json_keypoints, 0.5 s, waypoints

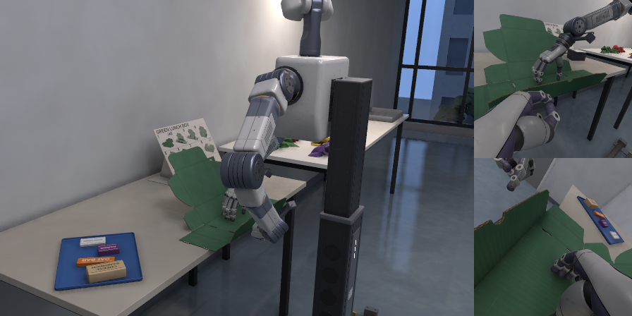R 317 -18 797, 1 1 -100, 2 100 1, 75, tips 15 2 125, 21 92 125, 4 92 125, -13 93 122, -27 93 108. L 93 118 817, -7 -71 -70, -94 27 -18, 0, tips 33 -78 95, 29 -110 121, 5 -41 64, -10 -38 59, -22 -37 54. Base. Camera -541 1512 1509, 48 -84 -26, -86 -50 3
{"right": {"points": [315.7, -19.2, 917.1, 315.8, -65.2, 796.7, 318.0, 29.3, 797.6], "thumb": [15.3, 2.0, 124.7], "index": [20.5, 91.6, 125.4], "middle": [4.1, 91.5, 125.5], "ring": [-12.6, 92.9, 121.8], "little": [-27.2, 92.7, 107.9]}, "left": {"points": [100.9, 203.4, 901.4, 83.1, 121.2, 815.1, 102.0, 115.8, 818.8], "thumb": [33.2, -77.7, 94.9], "index": [28.7, -110.4, 121.0], "middle": [5.3, -40.6, 63.9], "ring": [-9.7, -37.7, 58.7], "little": [-21.9, -37.1, 54.1]}, "base": [0.0, 0.0, 0.000]}

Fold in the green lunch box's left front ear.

{"right": {"points": [315.2, -20.9, 906.2, 315.1, -60.4, 786.3, 316.3, 18.4, 786.2], "thumb": [15.4, 14.0, 125.1], "index": [20.5, 84.2, 125.9], "middle": [4.1, 87.8, 125.3], "ring": [-12.6, 93.5, 121.9], "little": [-27.2, 94.0, 107.1]}, "left": {"points": [93.8, 264.1, 875.9, 78.8, 156.1, 824.9, 98.6, 154.4, 826.7], "index": [28.3, -110.4, 121.0], "middle": [5.6, -40.2, 64.6], "ring": [-9.6, -37.8, 58.4], "little": [-21.7, -37.0, 54.1]}}
